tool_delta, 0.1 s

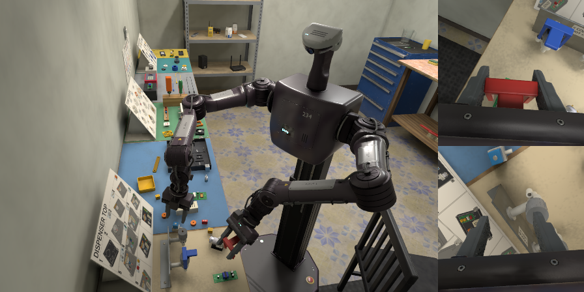R -135 880 751, -12 99 -9, 95 9 -29, 55. L 56 860 600, -57 74 -34, -52 0 86, 54. Base. Camera 1037, 2 58 82, 100 -4 0

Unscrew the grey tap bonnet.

R489522503496509544500 L500500500500500500490 B500500500
